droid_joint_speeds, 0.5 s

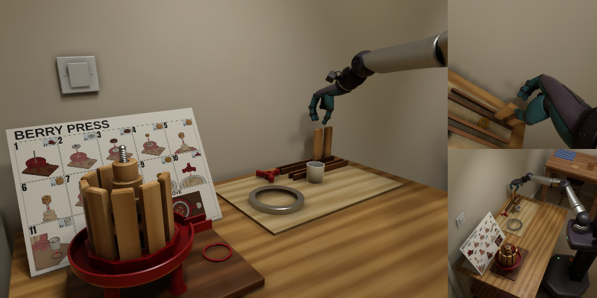R joints 65 76 62 43 -48 36 -16, 659 -497 176, 16 -5 -99, 94 -31 17, 27, tips 14 26 125, 23 67 125, 6 68 126, -10 40 66, -21 39 59. Torso joints 695. Base. Camera 187 526 402, 64 -71 -29, -75 -66 -3

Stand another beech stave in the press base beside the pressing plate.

[-0.01, 0.01, 0.00, -0.01, 0.00, -0.01, 0.00, 0.73, 0.000, 0.000, 0.000, 0.000, 0.000, 0.000, 0.000, 0.000, 0.000, 0.000, 0.000, 0.000, 0.000, 0.000, 0.000, 0.000, 0.000, 0.000, 0.000]
